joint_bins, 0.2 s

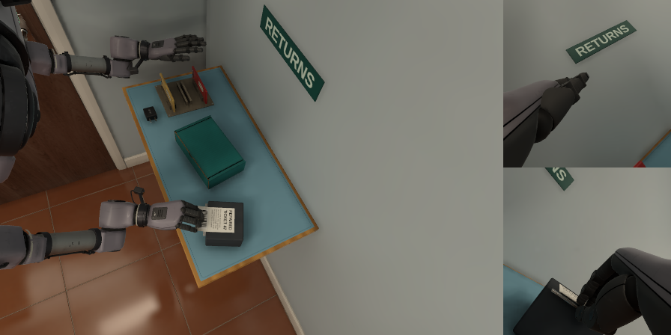R joints -37 -2 81 -144 -49 155, 280 -246 86, 68 -35 -64, 57 -29 77, 0, tips 15 38 124, 21 52 124, 5 53 126, -11 50 122, -29 49 109. L joints -16 15 81 -40 34 49, 458 261 162, 69 -33 -64, -58 27 -77, 29, tips 56 -104 74, 30 -143 97, 5 -153 102, -20 -145 97, -44 -122 85. Torso joints 668. Base. Camera 174 -527 912, 34 38 -86, 87 -47 14

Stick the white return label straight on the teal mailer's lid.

123 128 141 132 134 122 0 128 128 128 128 128 128 128 128 128 128 126 127 128 128 128 128 128 128 128 128 128 79 128 128 128 128 128 128 128 128 128 128 128 128 128 128 128 128 128 128 128
